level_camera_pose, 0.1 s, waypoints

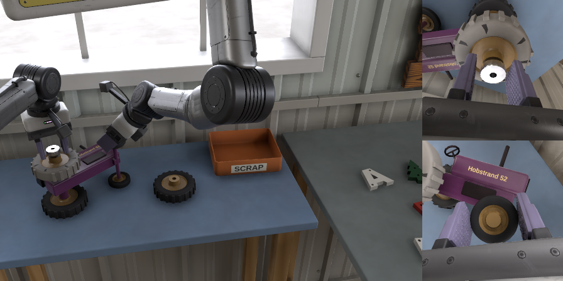R -253 603 936, -67 72 19, 28 0 96, 59. L -369 574 842, -1 100 0, -87 -1 -48, 41. Base. Camera 749, 0 55 84, 100 0 0
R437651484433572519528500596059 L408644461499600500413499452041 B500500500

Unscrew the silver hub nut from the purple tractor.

R437651484433572519528500596049 L408644461500600500400500496041
